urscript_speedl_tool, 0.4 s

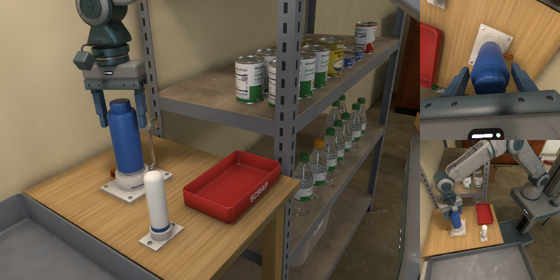R -193 262 660, 0 100 0, -98 0 18, 73. Base. Camera 418, -2 43 90, 100 6 0

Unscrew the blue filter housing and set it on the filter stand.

speedl(in_tool([0.000, 0.001, 0.000, 0.01, 0.00, 1.43]), a=5)
rq_move(87)
set_base([0.000, 0.000, 0.000])
